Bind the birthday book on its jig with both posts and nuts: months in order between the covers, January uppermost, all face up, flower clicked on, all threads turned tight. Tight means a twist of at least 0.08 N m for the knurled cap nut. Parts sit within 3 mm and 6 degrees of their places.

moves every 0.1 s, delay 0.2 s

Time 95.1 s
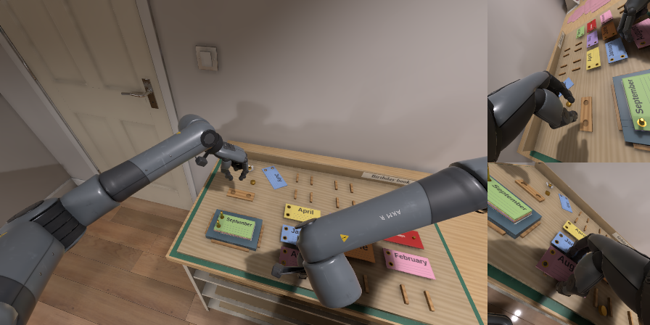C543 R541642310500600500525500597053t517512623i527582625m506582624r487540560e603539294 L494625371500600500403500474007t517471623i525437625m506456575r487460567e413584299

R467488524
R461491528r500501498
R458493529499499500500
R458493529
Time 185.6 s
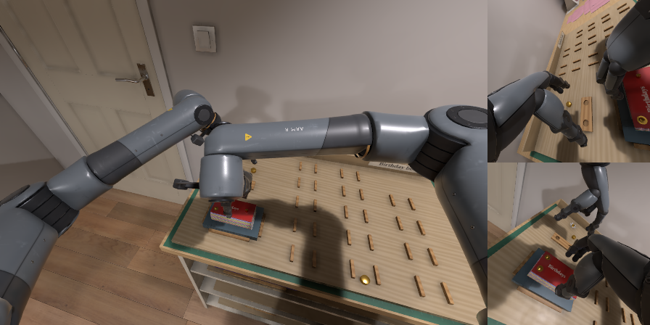C543 R494613338500600500526500596064t516506623i527587625m506587624r487540567e575547310 L494608371500600500403500475096t517513622i529394623m506393624r487460567e412577302

R501500501t500502500i500499500m500499500e502540493
R507500498t500507500i499493500m500493500e505525493
R515500495t500513500i499488500m500488500e513509493
R524499492501501500500t500512500i499488500m500488500e523500491
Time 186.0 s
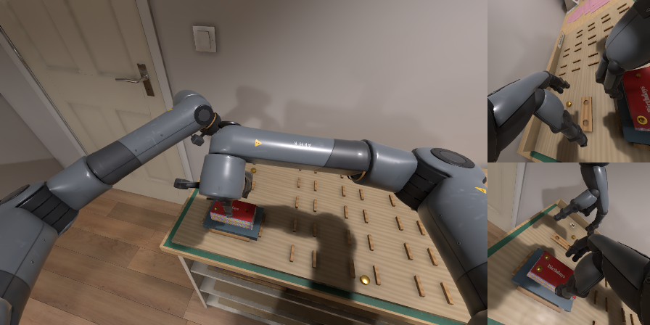C543 R494613337500600499526501596064t516506623i527587625m506587624r487540567e578564308 L494608371500600500403500475096t517513622i529394623m506393624r487460567e412576302

R532499489t500511500i499488500m500488500e531497487
R541500487t500509500i499488500m500488500e538494481
R547499485t500509500i499489500m500488500e545492474
R550499484500501499500t500509500i499494500m500495500
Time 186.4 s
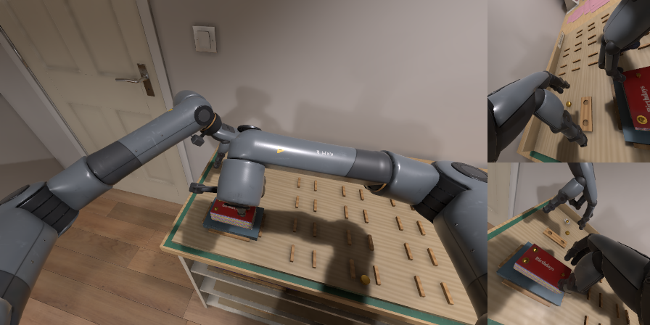C543 R504613334500600500527500596038t517519624i526574625m506574625r487540567e588566304 L494608371500600500403500475096t517513622i529394623m506393624r487460567e412577302

R551499483t500503500i500496500m500496500
R550500484500501499500t500503500m500498500
R550500484499502500500t501500500m500499500
R550499483t501505499i500497499m500498499r500500499
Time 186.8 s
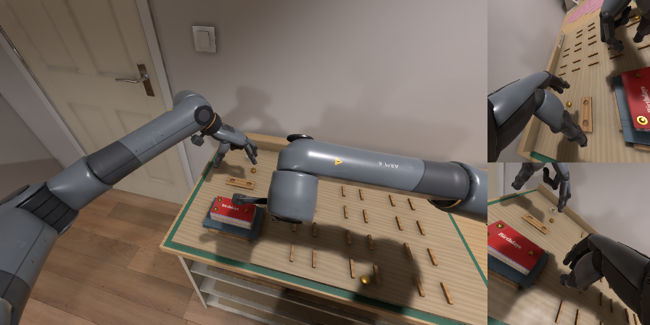C543 R525613328500600500528500596019t517528624i525564625m506564625r487540567e607561290 L494608371500600500403500475096t517513622i529394623m506393624r487460567e411577302

R549499484500501499500t500503500i500499500m500499500r500499500
R539499487500501499500t500503499i500498499m500498499r500500499
R525499492t500499500i500501500m500500501r500500501
R517500495t500500501e505488476
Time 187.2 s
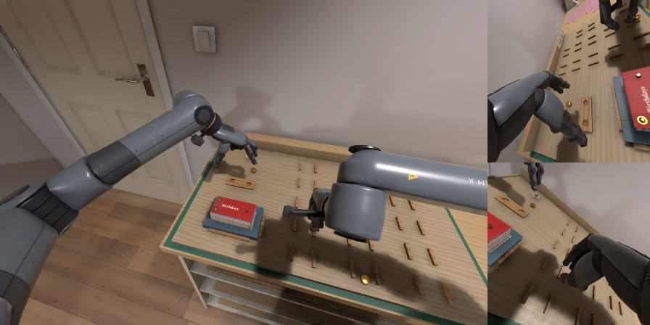C543 R547613321500600500530500595014t517531623i525561624m506562624r487540566e623549267 L494608371500600500403500475096t517513622i529394623m506393624r487460567e411577302

R515501496t500500501e505496477
R515500496e505504476
R516499495500501500500r500500499e504503475
R518500494e502491474
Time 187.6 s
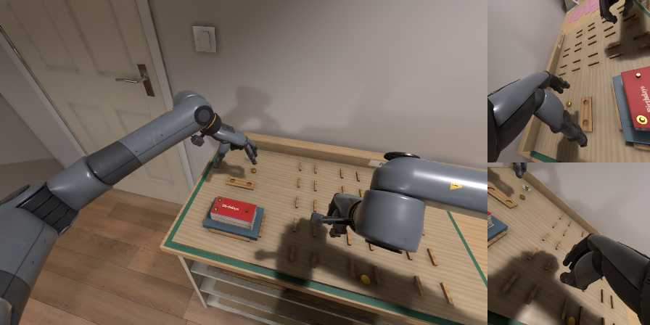C543 R557613318500600500531500595014t517531624i525562624m506562625r487540567e627542253 L494609371500600500403500475096t517513622i529394623m506393624r487460567e412577302

R522500493e493462474
R526500491e479430475
R528501489499501500500e460411483
R531500489e444414489
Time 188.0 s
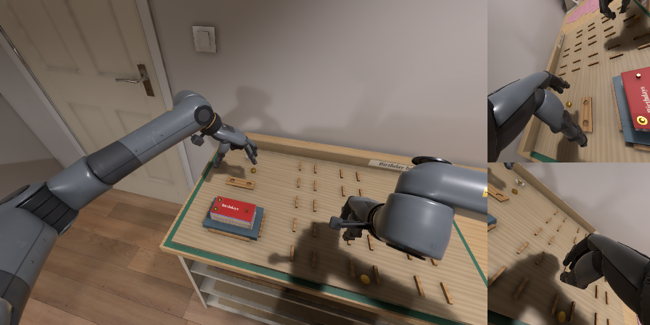C543 R565613315500600500532500595014t517532624i525562624m506562625r487540566e626536242 L494608371500600500403500475096t517513622i529394623m506393624r487460567e411577302

R533501489e443432492
R536499489500501500500e460460486
R543498487e477481477
R548498486500501500500e490495470
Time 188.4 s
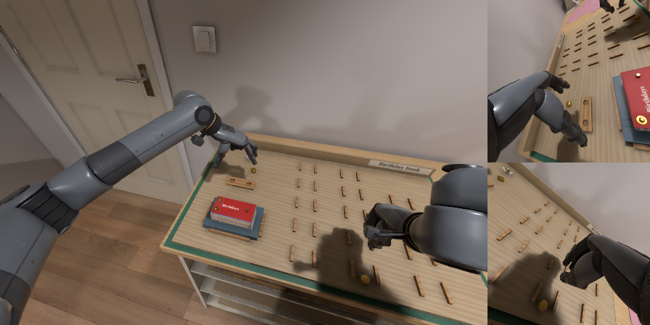C543 R579613311500600500533500595014t517532624i525562624m506562625r487540566e607501236 L494608371500600500403500475096t517513622i529394623m506393624r487460567e412577302

R545499487e500505468
R539499489500501500500e506511469
R530499491e507512474
R521500493e505511480
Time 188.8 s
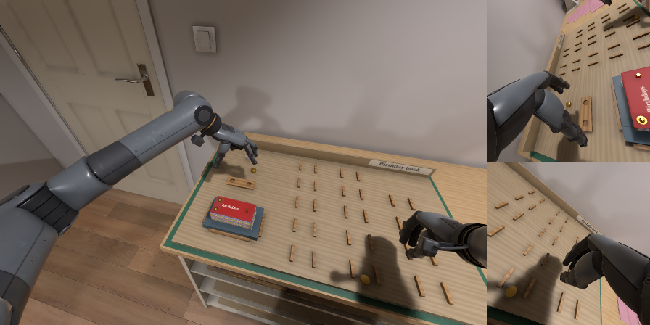C543 R597612305500600500534500594014t517532624i525562624m506562625r487540566e600497225 L494608371500600500403500475096t517513622i529394623m506393624r487460567e411577302

R511501496e503507489
hold
hold
hold
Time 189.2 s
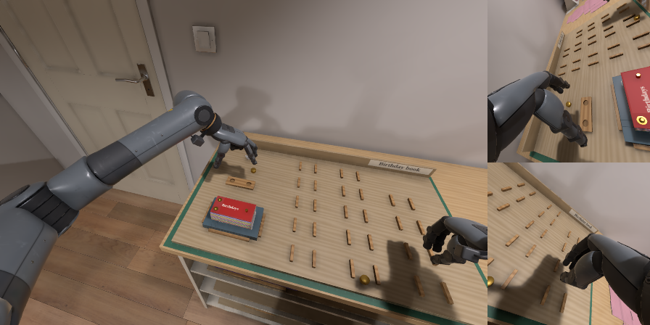C543 R607612302500600500534500594014t517532624i525562624m506562625r487540566e602502216 L494608371500600500403500475096t517513622i529394623m506393624r487460567e411577302

L506500494500498500500t500495501i499505501m500506500
L514501486500497500500t500489502i499511501m500512500
L524503477500495500500i499511501m500512500
L532504470500493500500t500488500i499512500m500512500
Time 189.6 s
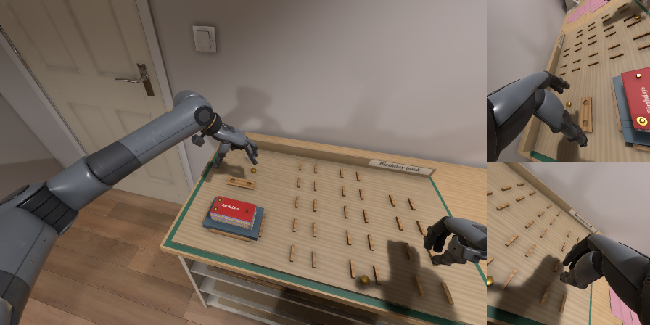C543 R607612302500600500534500594014t517532624i525562624m506562625r487540566e603502216 L495608370500600500403500474096t517513622i529394623m506393624r487460567e411577302

L537504464500491500500t500489500i499512500m500512500
L539504461500489500500t500489500i499512500m500512500
L541505460500488500500t500488500i499512500m500512500
L541505461500487500500t500488500i499512500m500512500
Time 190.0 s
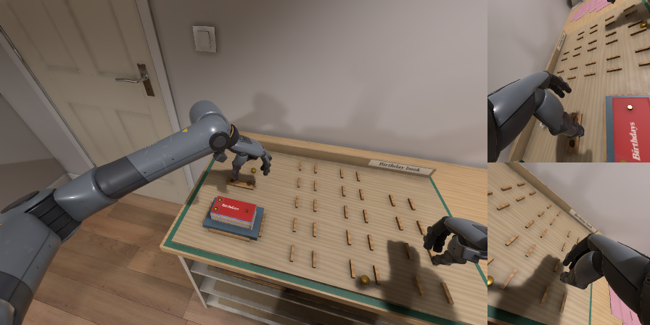C543 R607612302500600500534500594014t517532624i525562624m506562625r487540566e603502216 L508610358500600500407500464071t517497624i527411625m506410624r487460567e413581301

L541504461500486500500t500489500i499512500m500512500
L541504461500485500500t500490500i500505500m500510500
L541504461500485500500t500491500i499505500m500505500
L541504460500485500500t500500499m500501500
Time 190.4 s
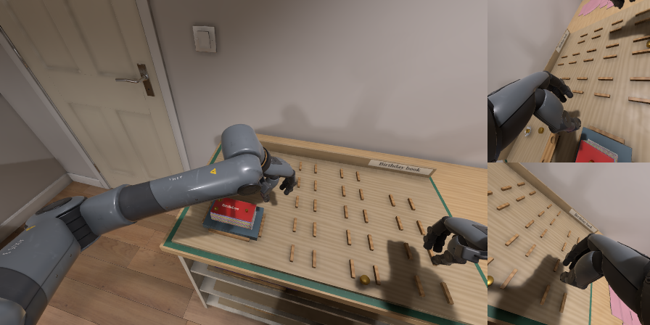C543 R607612302500600500534500594014t517532624i525562624m506562625r487540566e603502216 L526612340500600500415500447042t517484624i526425625m506425624r487460567e421587302

L541504460500485500500t500496499i499506499m500503499r500500498
L541505461500486500500t499498500i500502500m500501500r500499500
L541505461500487500500t500495500i500502500m500502500r500500499
L541504461500487500500t500500501i500499500m500500501r500500501
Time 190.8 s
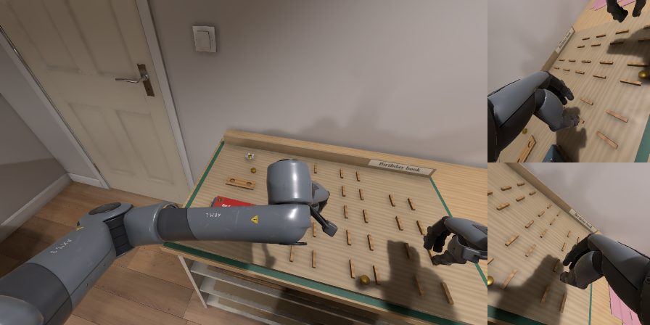C543 R607612302500600500534500594014t517532624i525562624m506562625r487540566e603502216 L542614325500600500428500431032t517478623i526430625m506430624r487460567e439592303

L540504461500489500500t500500501i500499500
L538506463500491499500t500501500e545494492
L529512471500494499500e531485500
L519519481500497500500e518482505
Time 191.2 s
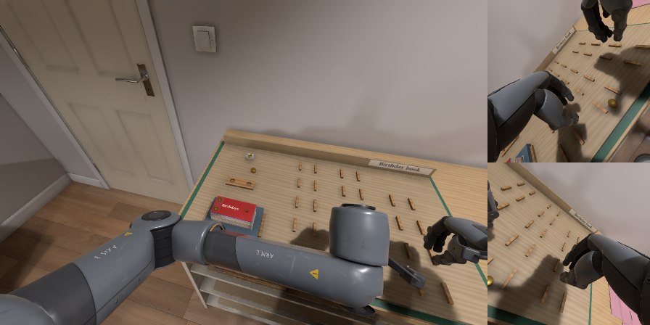C543 R607612302500600500534500594014t517532624i525562624m506562625r487540566e603502216 L559616308500600500443500418027t517475624i525432625m506431625r487460566e462595300

L509521492e508483508
L502518498e501487508
R500499500 L499510500e498493505
L499503500500500500500
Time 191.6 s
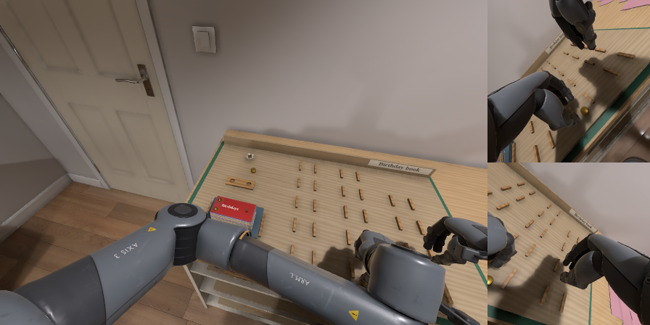C543 R607612302500600500534500594014t517532624i525562624m506562625r487540566e603502216 L571623297500600500450500414028t517476623i526431625m506431625r487460567e471588301

hold
L500499500
hold
hold
